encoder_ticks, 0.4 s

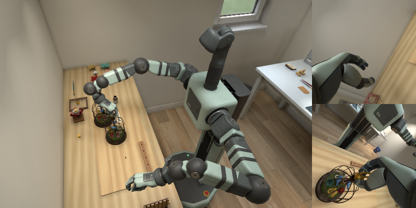R joints 113 8 23 45 1 -99 -136, 554 -155 229, -1 -1 -100, -81 59 0, 18, tips 12 23 104, 20 53 105, 5 53 105, -9 36 47. L joints 125 82 72 120 48 16 -74, 531 329 303, 42 2 -91, -88 27 -40, 32, tips 12 -17 104, 20 -62 105, 6 -62 105, -8 -33 55. Torso joints 791. Base. Camera 579 655 1113, -24 -66 -71, -95 30 4
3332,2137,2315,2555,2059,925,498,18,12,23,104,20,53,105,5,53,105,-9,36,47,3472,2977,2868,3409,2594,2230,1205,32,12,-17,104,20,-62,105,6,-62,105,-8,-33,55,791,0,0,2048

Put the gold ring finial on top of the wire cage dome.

3324,2135,2316,2552,2058,930,500,3,13,34,101,19,49,104,5,47,103,-9,36,47,3472,2977,2868,3409,2594,2230,1205,32,12,-17,104,20,-62,105,6,-62,105,-8,-33,55,791,0,0,2048
